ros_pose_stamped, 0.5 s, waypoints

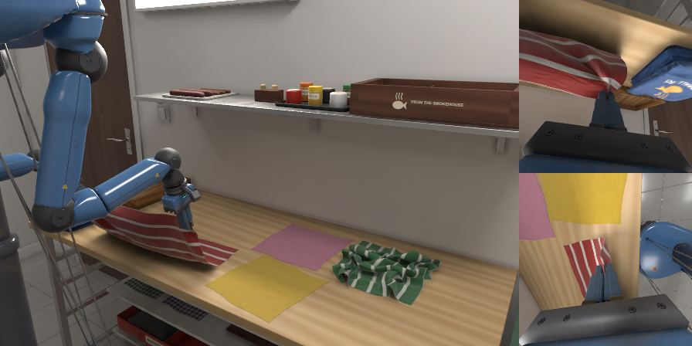R 329 -270 187, 25 0 -97, -97 -1 -25, 6. L 320 207 200, 67 0 -74, 0 100 0, 2. Base. Camera -545 -1105 724, 80 52 -30, 54 -84 -2
right_pose: {position: {x: 0.3294, y: -0.2697, z: 0.1869}, orientation: {x: -0.705, y: 0.697, z: -0.093, w: 0.088}}
right_gripper: {position: 0.0060}
left_pose: {position: {x: 0.3197, y: 0.2069, z: 0.2001}, orientation: {x: -0.003, y: 0.933, z: -0.001, w: 0.361}}
left_gripper: {position: 0.0025}
base: {forward: 0.0000, left: 0.0000, turn_left: 0.000}

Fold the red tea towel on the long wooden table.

right_pose: {position: {x: 0.3116, y: -0.2694, z: 0.1680}, orientation: {x: -0.708, y: 0.699, z: -0.074, w: 0.066}}
right_gripper: {position: 0.0000}
left_pose: {position: {x: 0.3007, y: 0.2064, z: 0.1809}, orientation: {x: -0.002, y: 0.940, z: 0.000, w: 0.342}}
left_gripper: {position: 0.0009}
base: {forward: -0.0001, left: 0.0001, turn_left: 0.000}
